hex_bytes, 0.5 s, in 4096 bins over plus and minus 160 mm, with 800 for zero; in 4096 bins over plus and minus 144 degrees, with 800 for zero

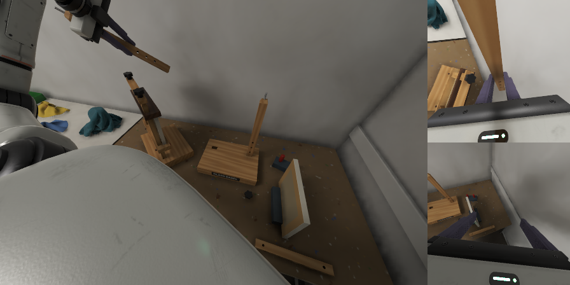R 300 107 -36, 46 77 45, 70 0 -71, 128. L -320 127 635, 18 70 69, 32 -71 63, 27. Base. Head 45 45. Camera 1348, 0 71 71, 100 0 0

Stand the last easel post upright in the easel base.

8008008008008008000001217D79348068019B3FF3800800800800800
